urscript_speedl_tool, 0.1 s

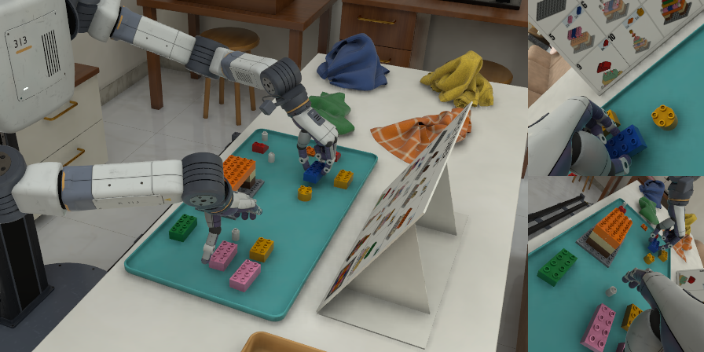R -64 745 962, 0 100 0, 37 0 93, 96, tips 15 -29 113, 21 122 114, 4 122 115, -13 123 111, -29 118 92. L 133 760 1249, 0 100 -1, -89 0 46, 15, tips 15 -25 124, 16 -66 125, 6 -44 72, -10 -40 64, -21 -39 58. Camera 800, 1 53 85, 100 -2 0

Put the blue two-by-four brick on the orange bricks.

speedl(in_tool([0.000, 0.000, 0.000, 0.00, 0.00, 0.00]), a=5) # right
rq_move(0) # right
set_thumb([0.000, 0.000, 0.000]) # right
set_index([0.000, 0.000, 0.000]) # right
set_middle([0.000, 0.000, 0.000]) # right
set_ring([0.000, 0.000, 0.000]) # right
set_little([0.000, 0.000, 0.000]) # right
speedl(in_tool([0.089, 0.072, -0.094, 0.00, 0.00, 0.83]), a=5) # left
rq_move(255) # left
set_thumb([0.000, 0.000, 0.000]) # left
set_index([0.000, 0.000, 0.000]) # left
set_middle([0.000, -0.001, -0.018]) # left
set_ring([0.000, 0.000, -0.018]) # left
set_little([0.000, 0.000, 0.000]) # left
